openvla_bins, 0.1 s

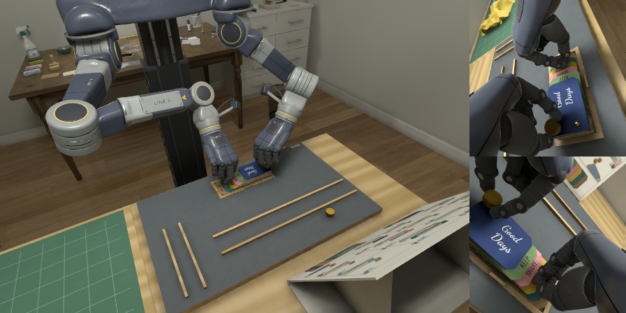R -25 61 780, -3 82 58, 56 49 -67, 0, tips 15 41 124, 23 48 125, 6 49 125, -10 43 58, -22 40 53. L 91 19 788, 6 79 61, 74 -44 50, 2, tips 3 -34 124, 27 -57 126, 7 -45 69, -10 -41 62, -22 -41 56. Base. Camera 571, -6 -79 -61

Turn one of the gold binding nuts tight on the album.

128 128 128 128 128 128 0 128 128 128 128 128 128 128 128 128 128 128 128 128 128 128 128 128 128 128 128 128 15 130 130 128 127 126 128 128 128 128 128 128 128 128 128 128 128 128 128
